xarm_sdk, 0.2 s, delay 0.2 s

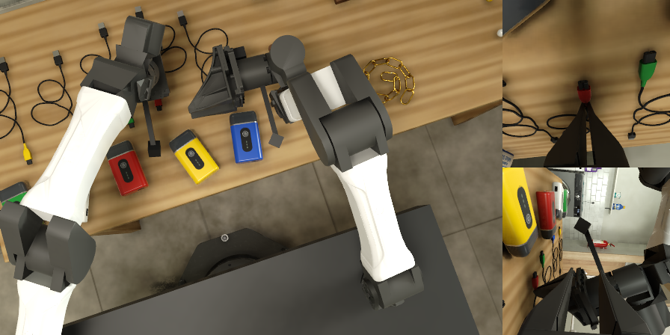R 451 -87 883, 6 100 2, 2 -2 100, 33. L 541 -18 800, 43 -5 -90, 12 99 0, 4. Camera 229 -124 1670, 12 -3 -99, -31 -95 -1
right.set_servo_cartesian([451.4, -86.9, 883.5, 88.8, -1.2, 176.4])
right.set_gripper_position(377)
left.set_servo_cartesian([541.5, -18.5, 799.9, 179.8, 25.6, 173.1])
left.set_gripper_position(40)

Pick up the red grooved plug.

right.set_servo_cartesian([451.3, -86.9, 883.5, 88.9, -1.2, 176.4])
left.set_servo_cartesian([531.7, -11.2, 830.9, 182.9, 25.0, 176.0])
left.set_gripper_position(0)
